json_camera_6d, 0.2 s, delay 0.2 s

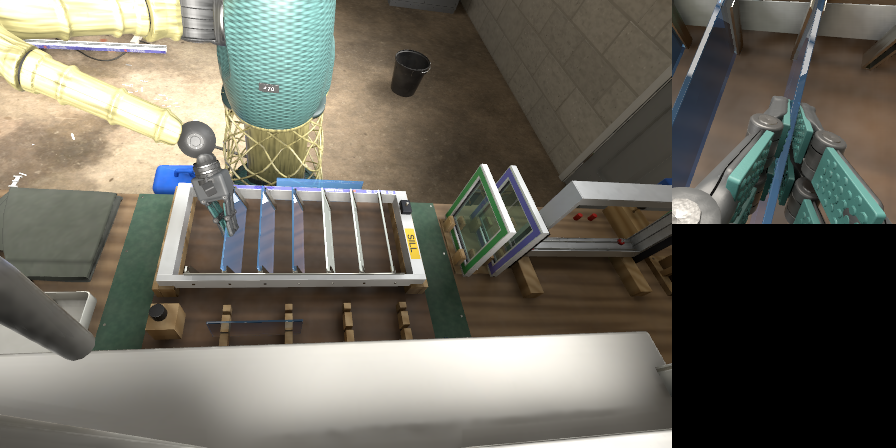R -279 9 901, 22 90 37, -97 18 13, 5. Base. Camera 1648, 15 -56 -82
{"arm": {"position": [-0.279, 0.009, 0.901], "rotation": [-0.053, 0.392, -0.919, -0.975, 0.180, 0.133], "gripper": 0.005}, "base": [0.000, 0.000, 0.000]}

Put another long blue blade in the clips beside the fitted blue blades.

{"arm": {"position": [-0.279, 0.011, 0.904], "rotation": [-0.056, 0.399, -0.915, -0.974, 0.180, 0.138], "gripper": 0.022}, "base": [0.000, 0.000, 0.000]}
